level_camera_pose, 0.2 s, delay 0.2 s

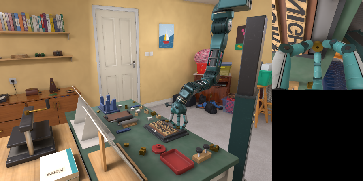R 247 487 940, 1 100 0, 98 -1 21, 26, tips 0 -21 153, 19 11 153, -19 11 153. Base. Camera 526, -1 26 97, 100 3 0
R562622485501600500598499521026t500500500i500500500m500500500 B500500500

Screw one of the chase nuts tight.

R562622485500600500592500539005t500510496i486492493m514492493
